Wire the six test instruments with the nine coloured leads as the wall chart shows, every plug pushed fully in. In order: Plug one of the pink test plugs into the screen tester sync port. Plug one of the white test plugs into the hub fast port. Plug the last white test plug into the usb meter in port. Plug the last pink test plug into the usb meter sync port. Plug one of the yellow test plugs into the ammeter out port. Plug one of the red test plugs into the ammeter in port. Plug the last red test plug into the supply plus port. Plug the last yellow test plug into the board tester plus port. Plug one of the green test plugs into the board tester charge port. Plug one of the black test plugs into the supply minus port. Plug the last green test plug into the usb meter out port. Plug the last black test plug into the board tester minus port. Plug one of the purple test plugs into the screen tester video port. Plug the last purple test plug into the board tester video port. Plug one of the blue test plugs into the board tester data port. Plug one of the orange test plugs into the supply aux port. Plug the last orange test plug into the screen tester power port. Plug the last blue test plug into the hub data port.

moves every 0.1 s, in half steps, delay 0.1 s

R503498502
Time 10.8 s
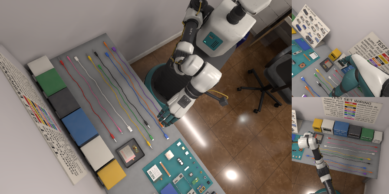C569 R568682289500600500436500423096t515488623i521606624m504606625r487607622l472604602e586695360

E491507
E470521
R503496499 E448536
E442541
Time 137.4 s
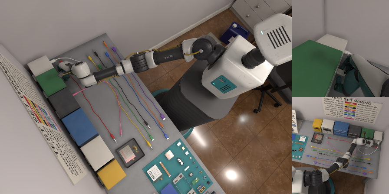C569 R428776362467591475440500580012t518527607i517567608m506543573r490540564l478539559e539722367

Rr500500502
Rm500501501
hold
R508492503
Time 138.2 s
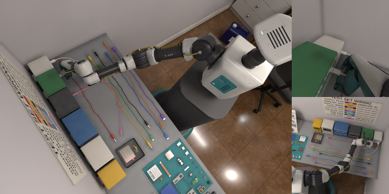C569 R432772364466591476440500580012t518528607i517566608m506544575r490540566l478539560e542725375

R577474465498478499500m500499499
R577484448498470499500t500503499i501497499m500499498r500500499l500500499
R575492435500464500500t499500500i500499500m500500499r500500501l501500500
R571496427501460498500t499500500
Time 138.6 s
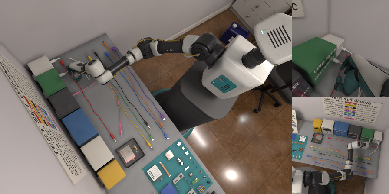C569 R447768356470591470429499570009t518529606i518564607m506543573r490540565l478539559e549727393

R570496425499460497500m500500501r500500501
R569496427498460499500
R569496427498460499500
R569498426498460499500
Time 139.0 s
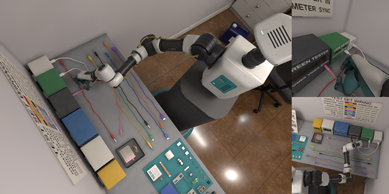C569 R461768341479591464413499548010t517529607i517565608m506543574r490540566l479539560e554729399

R571498427498460499500
R569498428500460500500
R569496428500460500500
R569496426500460500500
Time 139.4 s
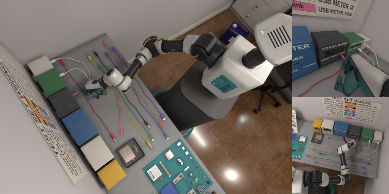C569 R475768327490591460403500523010t517529607i517565608m506543574r490540566l479539560e559732400

R569496426498460499500
R569496426498460499500
R569496428500460500500
R569498428500462500500
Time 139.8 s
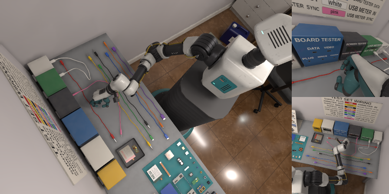C569 R489768312501591458400500496010t517529607i517565608m506543574r490540566l479539560e565739395

R569498426500462500500
R569500426498462499500
R569506426498460499500
R568520430500462500500
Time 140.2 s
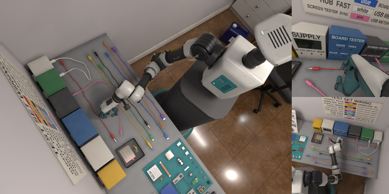C569 R503768298512591460405500470010t517529607i517565608m506543574r490540566l479539560e572746385

R564532437500466500500
R552536452500474500500
R536530468500482500500
R518516483500490500500
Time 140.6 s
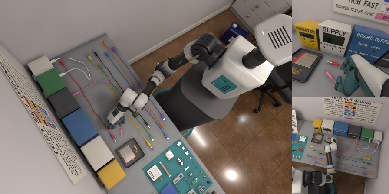C569 R514775286521591463413500450010t517529607i517565608m506543574r490540566l479539560e580751373

hold
R502498501
hold
hold
